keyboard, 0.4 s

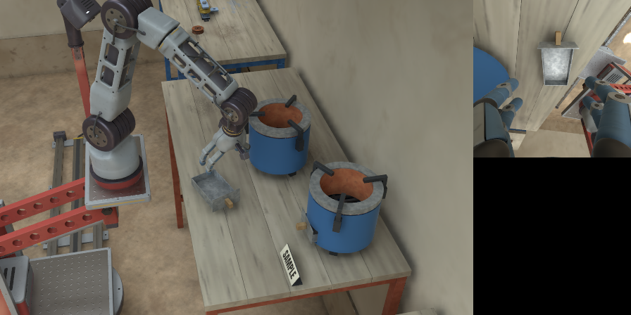R -44 1044 1289, -18 94 29, -83 1 -55, 105, tips 18 -61 147, 18 60 147, -18 61 147, -18 -60 147. Base. Camera 1205, 0 63 78, 100 1 0

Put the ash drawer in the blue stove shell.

> a8 f56 s10 e1
